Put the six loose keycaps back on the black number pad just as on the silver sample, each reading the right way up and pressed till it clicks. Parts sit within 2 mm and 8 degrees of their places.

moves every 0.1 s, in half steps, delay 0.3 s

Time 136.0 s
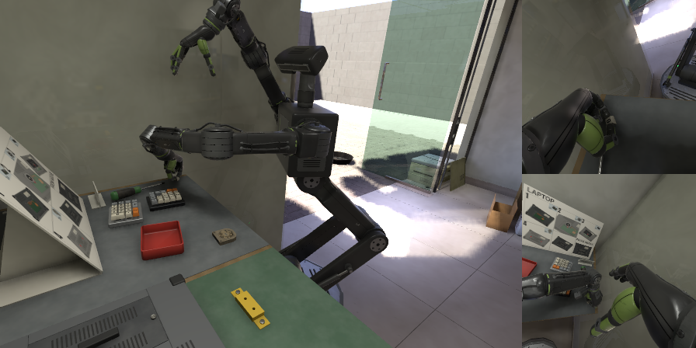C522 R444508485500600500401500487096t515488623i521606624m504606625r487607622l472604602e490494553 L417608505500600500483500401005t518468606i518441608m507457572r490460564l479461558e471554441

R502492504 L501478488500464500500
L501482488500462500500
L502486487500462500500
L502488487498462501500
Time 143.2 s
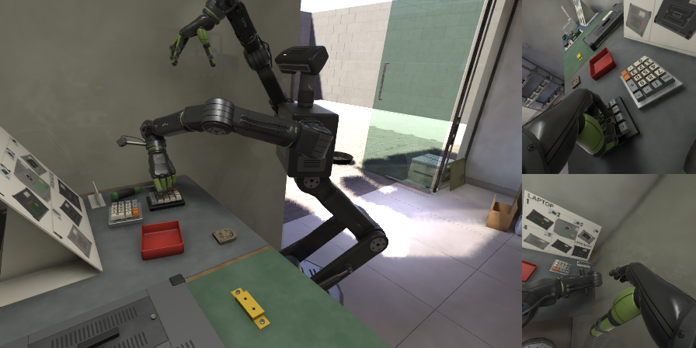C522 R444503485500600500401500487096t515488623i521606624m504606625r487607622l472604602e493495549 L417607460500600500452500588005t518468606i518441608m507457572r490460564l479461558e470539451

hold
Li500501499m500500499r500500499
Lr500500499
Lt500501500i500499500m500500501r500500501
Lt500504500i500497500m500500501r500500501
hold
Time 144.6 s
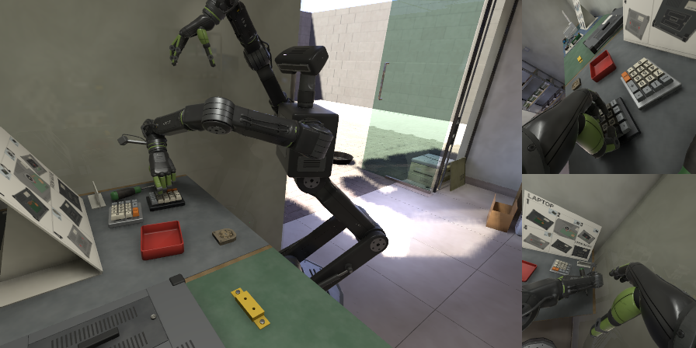C522 R444503485500600500401500487096t515488623i521606624m504606625r487607622l472604602e493495549 L417605461501600497455504589014t518473606i517433608m507457573r490460565l478461559e470538453

L502480508477526499500
L502480508478524500500
L503484510480520501500
L502486508485518501500
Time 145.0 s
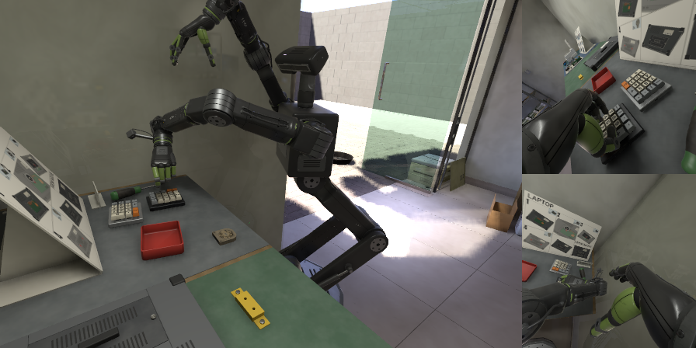C522 R444503485500600500401500487096t515488623i521606624m504606625r487607622l472604602e493495549 L417599462500598478474521594014t518473606i517432608m506457574r490460566l479461559e470532459

L503490505489512501500
L502492504494508501500
hold
hold
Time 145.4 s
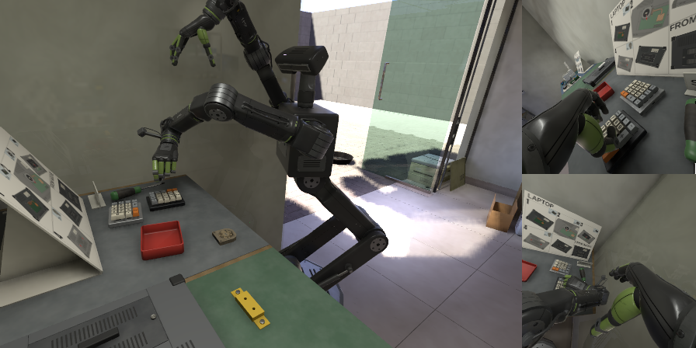C522 R444503485500600500401500487096t515488623i521606624m504606625r487607622l472604602e493495549 L416596463495594466488534593014t518473606i517432608m506457574r490460566l479461559e471529461

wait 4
Lt503498501i500497501m500500501
Lt524487503i498481508m500499514r500500505l500500502
Lt542468496i502451506m498470546r499490535l500501513
Lt545451483i504439495m498418545r494448554l492480539
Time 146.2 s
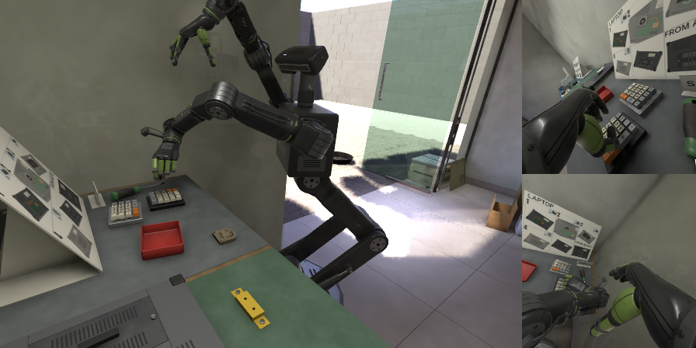C522 R444503485500600500401500487096t515488623i521606624m504606625r487607622l472604602e493495549 L416595463494593464490535593014t518473606i517432608m506457574r490460566l479461559e471529461

Lt525442470i507449484m499398516r493404532l483438538
Lt499449469i509470482m501421487r494405498l478421515
Lt488468478i506488490r497441477l486439492
Lt489487492i503499500m500492494l496475487
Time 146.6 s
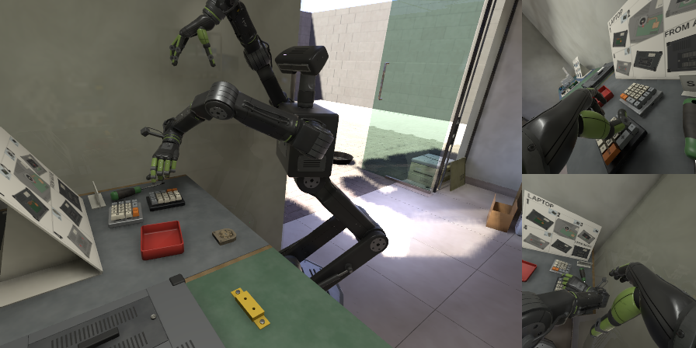C522 R444503485500600500401500487096t515488623i521606624m504606625r487607622l472604602e493495549 L416595463494593464490535593023t558447605i518388616m504431620r489452601l479461575e471529461

Lt497506505i495523519m499521513r500504503
Lt495521513i491555529m499569515r502550522l503520510
Lt484536513i492580522m501597482r506592502l512560506
Lt471545504i497572507m502579455r507591463l517573482
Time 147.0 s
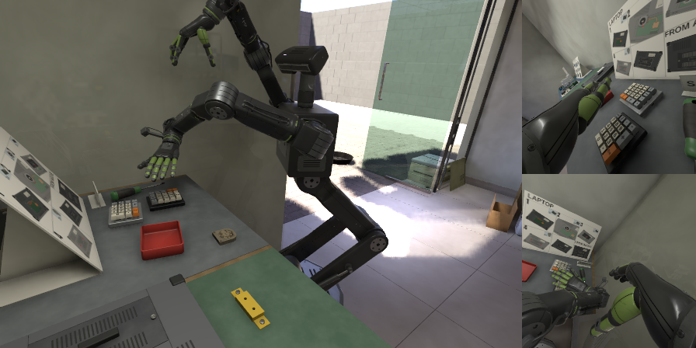C522 R444503485500600500401500487096t515488623i521606624m504606625r487607622l472604602e492495549 L416595463494593464490535593026t559397574i526360601m504353608r483356599l459384591e471529461

Lt470539494i500543498m502537454r505555450l514555459
Lt480525494i501516497l509521462
Lt489512496i500504499m501501492l504503481
Lt497503499r500500494
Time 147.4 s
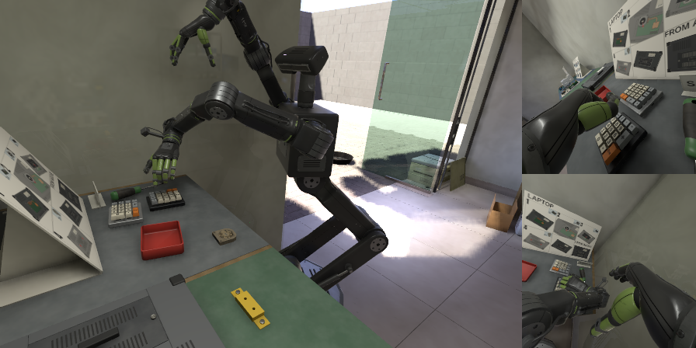C522 R444503485500600500401500487096t515488623i521606624m504606625r487607622l472604602e492495549 L416595463494593464490535593000t538436587i517443627m505454589r489455591l470452589e471529461

L501510502t498502499i500503499l500500498
L501530502
L504538503
L504528503t499500499r500500499
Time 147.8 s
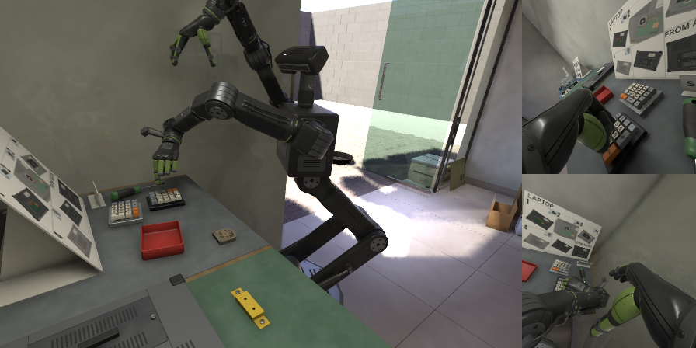C522 R444503485500600500401500487096t515488623i521606624m504606625r487607622l472604602e492495549 L416595463494593464490535593000t523455582i517450625m506456575r490460570l478461561e471529461

L503518501
L501516502e494522492
L501514502e494522492
L503514501e495516496
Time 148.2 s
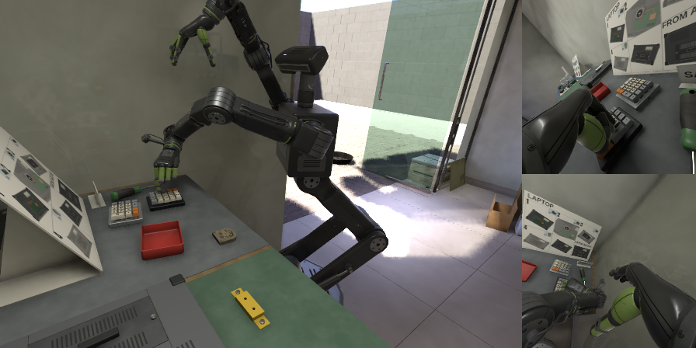C522 R444503485500600500401500487096t515488623i521606624m504606625r487607622l472604602e492495549 L416603463494593464490535593000t522456581i517452625m506456574r490460566l477461560e469533462

hold
hold
hold
L502498499
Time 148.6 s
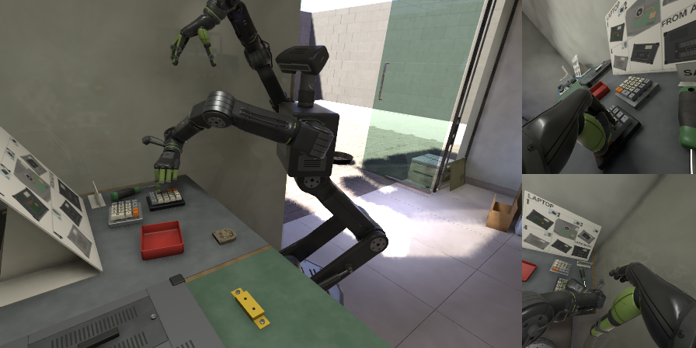C522 R444503486500600500401500487096t515488623i521606624m504606625r487607622l472604602e492495549 L416603463494593463489536593000t521456580i517451625m506456574r490460566l477461560e468536461

L504484503
L516482518
L534488539
L541494548
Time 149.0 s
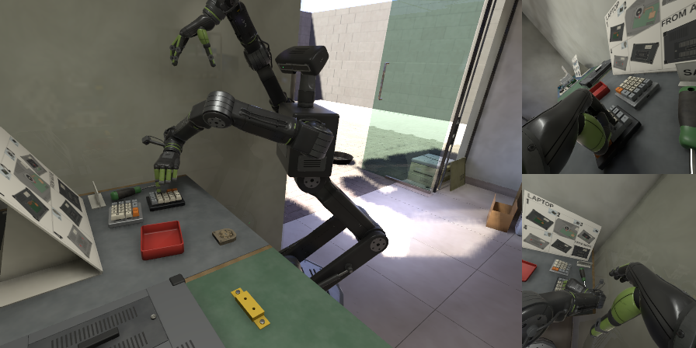C522 R444504485500600500401500487096t515488623i521606624m504606625r487607622l472604602e492495549 L416603463494593464490535593000t521456580i517452625m506456574r490460566l477461560e469535460

L538496546
L521504527
L507512510
L503516501
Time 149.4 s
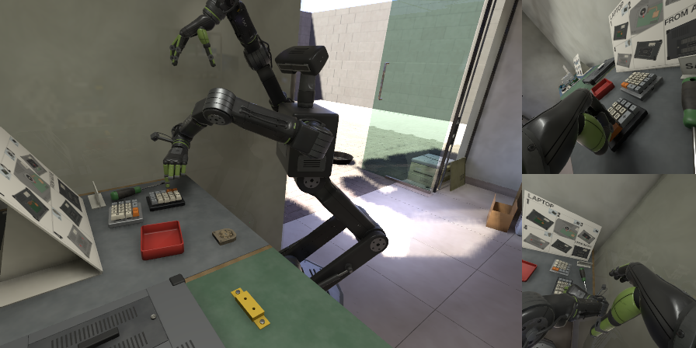C522 R444503485500600500401500487096t515488623i521606624m504606625r487607622l472604602e493495549 L424601472494593464490535593000t521456580i517452625m506456574r490460566l477461560e469533463

L502516499
L503514501e498504505
hold
hold
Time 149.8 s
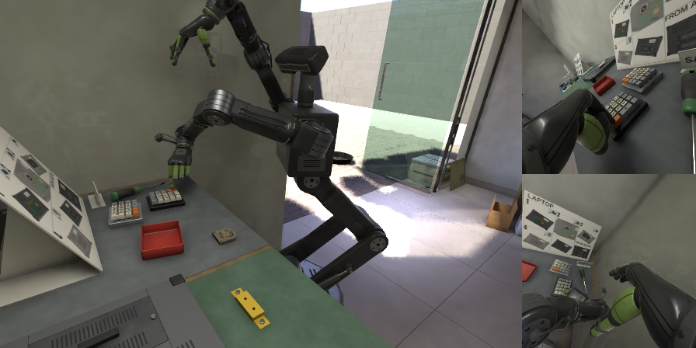C522 R444503485500600500401500487096t515488623i521606624m504606625r487607622l472604602e492495549 L424603473494593464489536593000t521456580i517452624m506456574r490460566l477461560e468534463

hold
hold
L502498499
L504484495
L518482482
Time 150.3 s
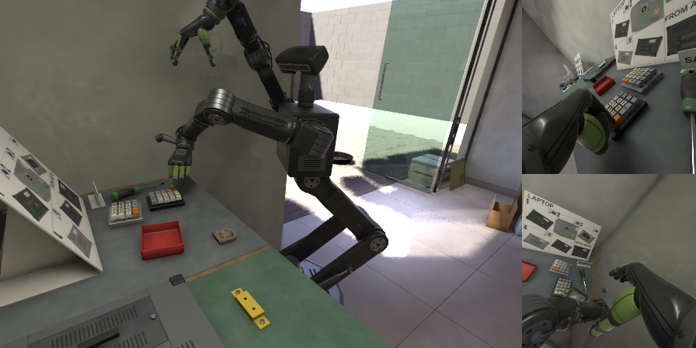C522 R444503486500600500401500487096t515488623i521606624m504606625r487607622l472604602e492495549 L424603473494593463489536593000t521456580i517452625m506456574r490460566l477461560e469534464

L532488467
L539494459
L536498461
L522504477
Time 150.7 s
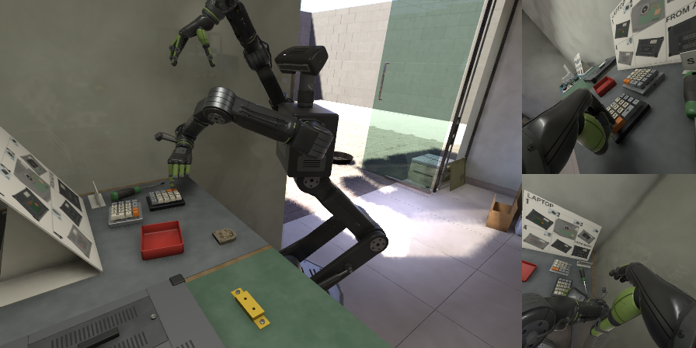C522 R444504485500600500401500487096t515488623i521606624m504606625r487607622l472604602e492495549 L427602470494593464490535593000t521456580i517452625m506456574r490460566l477461560e470531459

L508512494
L501516502
L500516504
L502514504
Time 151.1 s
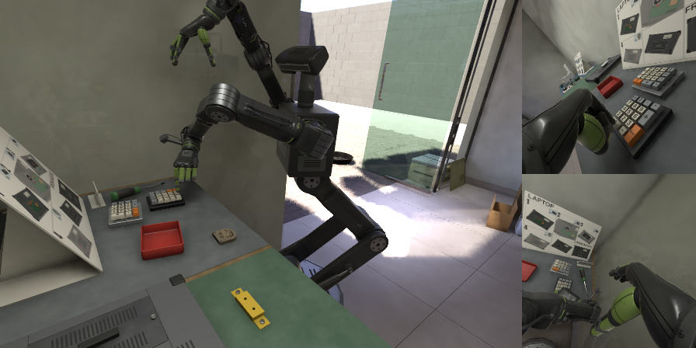C522 R444503485500600500401500487096t515488623i521606624m504606625r487607622l472604602e492495549 L433602463494593464490535593000t521456580i517452625m506456574r490460566l477461560e472530453

hold
hold
L502496499
L501484497i501503499e506484499
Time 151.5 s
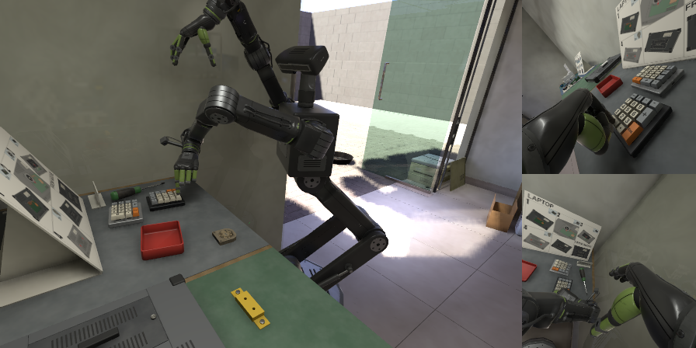C522 R444503486500600500401500487096t515488623i521606624m504606625r487607622l472604602e492495549 L432604464494593463489536593000t521456580i517450625m506456574r490460566l477461560e472531454

L489482483
L482488474i500501500
L487502480i500499500
L496512493
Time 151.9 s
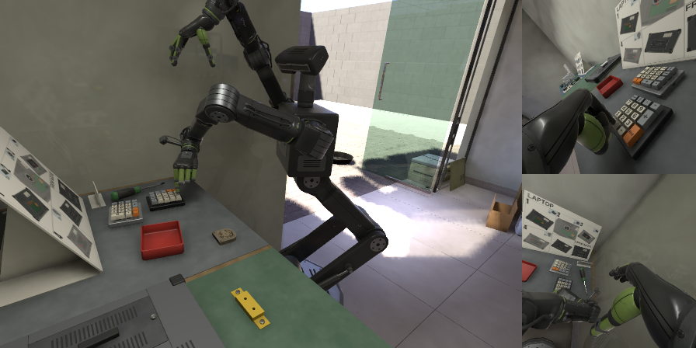C522 R444504485500600500401500487096t515488623i521606624m504606625r487607622l472604602e492495549 L431602462494593464490535593000t521456580i518453624m506456574r490460566l477461560e472529453

L501516502
L502514504
L502512504i499498501
L503510501i499498501
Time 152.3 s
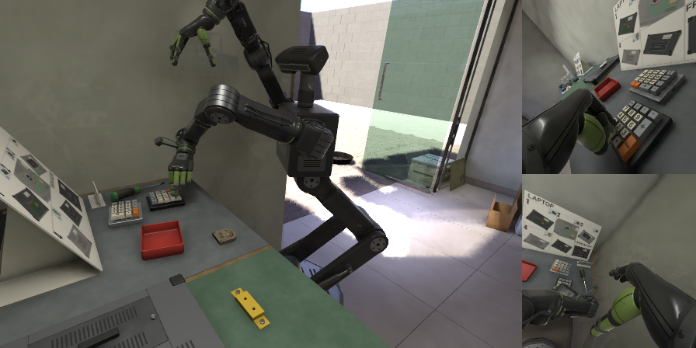C522 R444503485500600500401500487096t515488623i521606624m504606625r487607622l472604602e492495549 L429603459494593464490536593000t521456580i518454624m506456574r490460566l477461560e472530452

Li499498501
hold
hold
L504496498
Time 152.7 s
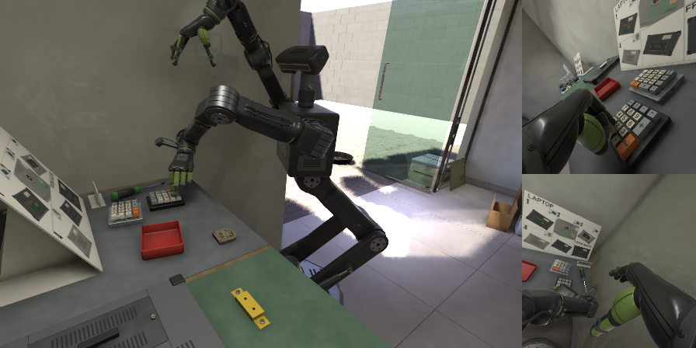C522 R444503486500600500401500487096t515488623i521606624m504606625r487607622l472604602e492495549 L429603459494593463489536593000t521456580i517453624m506456574r490460566l477461560e472531452

L498484501
L477482508
L459488517i500499500
L471502513
L489512506i500499500
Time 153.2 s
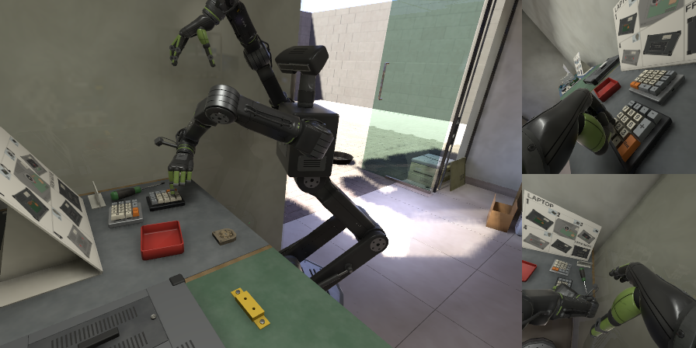C522 R444504485500600500401500487096t515488623i521606624m504606625r487607622l472604602e492495549 L429602459494593464490535593000t521456580i517452624m506456574r490460566l477461560e472530452

L501516502
L503516501i500498501
hold
hold
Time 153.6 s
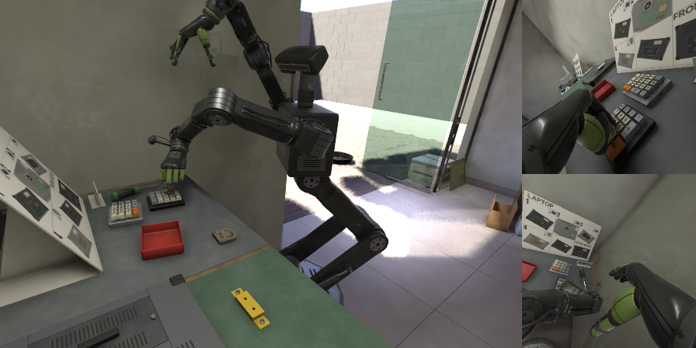C522 R444503485500600500401500487096t515488623i521606624m504606625r487607622l472604602e492495549 L423603461495593464490535593000t521456580i518454624m506456574r490460566l477461560e470533455

Li499498501
hold
hold
L504498498
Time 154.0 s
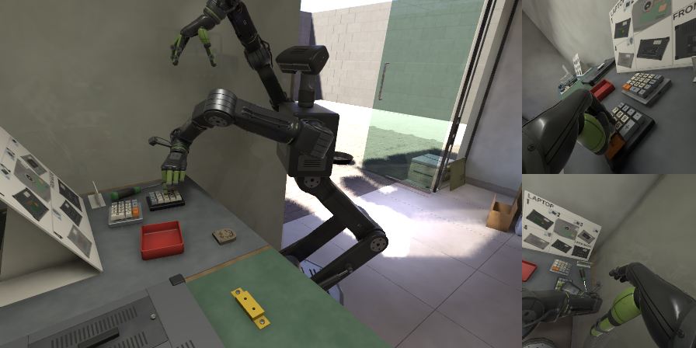C522 R444503486500600500401500487096t515488623i521606624m504606625r487607622l472604602e492495549 L423603461494593463489536593000t521456580i518453624m506456574r490460566l477461560e470533456

L502484495i499500500e506486499
L495482473e510484488
L492488459i500501500
L495500469
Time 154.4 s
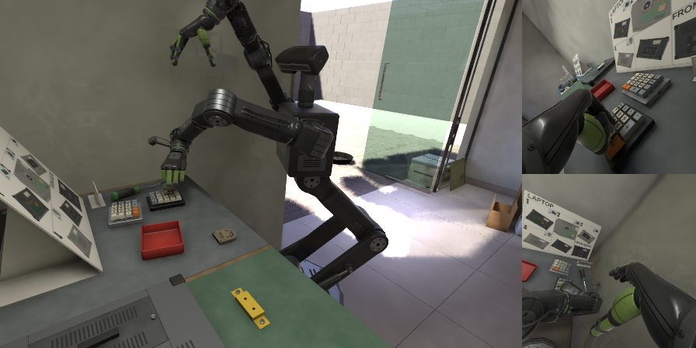C522 R444504485500600500401500487096t515488623i521606624m504606625r487607622l472604602e492495549 L423603460494593464490535593000t521456580i517451625m506456574r490460566l477461560e471532455

L499512489
L501516502
L500514504
L502514504
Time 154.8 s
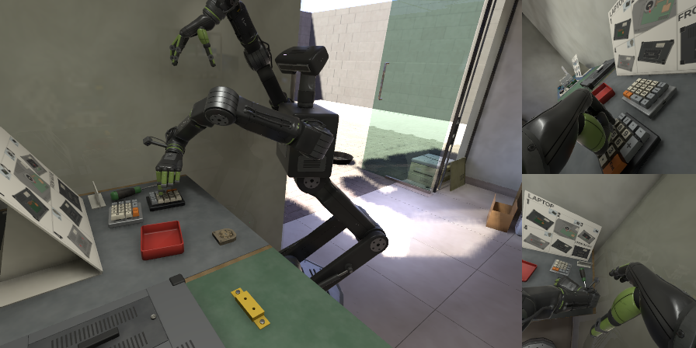C522 R444503485500600500401500487096t515488623i521606624m504606625r487607622l472604602e493495549 L421603454494593464490535593000t521456580i517452624m506456574r490460566l477461560e472532452

hold
hold
L502504499i500502499
L501496502
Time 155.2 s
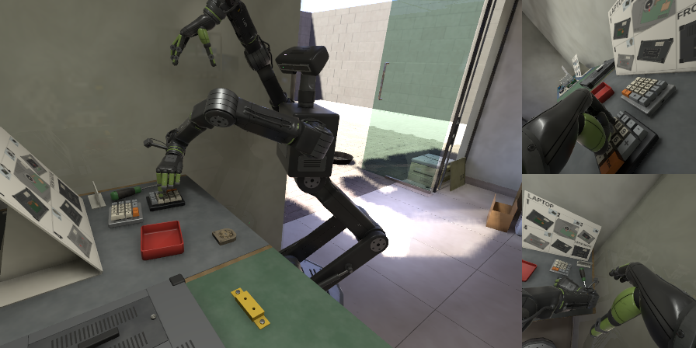C522 R444503486500600500401500487096t515488623i521606624m504606625r487607622l472604602e492495549 L421603454494593463489536593000t521456580i517451625m506456574r490460566l477461560e471533452

L501478506i500502499
L501458511i500500501
L505442518i500500501
L505434522e511464512
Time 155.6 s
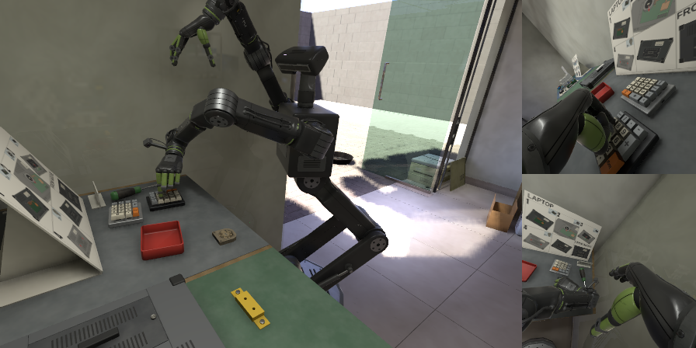C522 R444504485500600500401500487096t515488623i521606624m504606625r487607622l472604602e492496549 L421602455494593464490535593000t521456580i517453624m506456574r490460566l477461560e472532452

L503436523e511464517
L501444520
L503458514i500501500
L503472510
